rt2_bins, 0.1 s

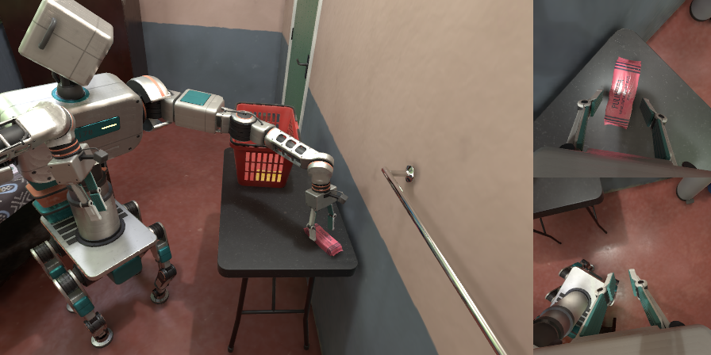R 424 -120 264, 18 10 -98, 69 -72 6, 30. L 820 475 51, 23 0 -97, -22 -97 -5, 80. Camera 1175 -362 896, -49 65 -58, 75 65 9

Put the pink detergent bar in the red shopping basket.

0 128 128 128 128 128 128 202 129 128 123 128 128 128 113
